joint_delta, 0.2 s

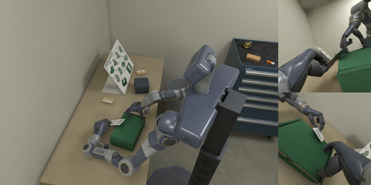R joints 38 36 -88 115 12 -83 41, 414 -22 92, 2 0 -100, 93 36 2, 73, tips 15 3 125, 24 91 125, 6 91 125, -9 40 66, -21 39 60. L joints 37 38 -51 40 128 -83 -96, 534 112 70, 6 -85 -53, -34 48 -81, 0, tips 15 -42 124, 24 -54 125, 7 -51 125, -10 -43 56, -22 -42 51. Torso joints 598. Base. Camera -141 816 1241, 39 -62 -68, -83 -55 2

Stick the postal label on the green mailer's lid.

R496501505490512499497502t500500500i500500500m501505501r500500500l500500500 L510493510532483498436500t502481492i498508497m498510495r500500500l501501501
